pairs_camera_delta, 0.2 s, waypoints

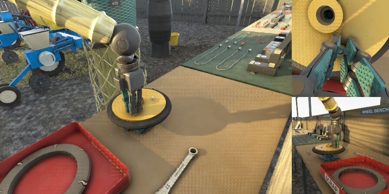R -42 35 591, 7 83 55, 66 38 -65, 12. Base. Camera 462, -7 -83 -55

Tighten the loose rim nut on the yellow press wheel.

position x=+0 y=-1 z=-1 rotation rx=+1.0 ry=+12.5 rz=+8.3 grip=-12 | base forward=+0 left=+0 turn_left=+0.0
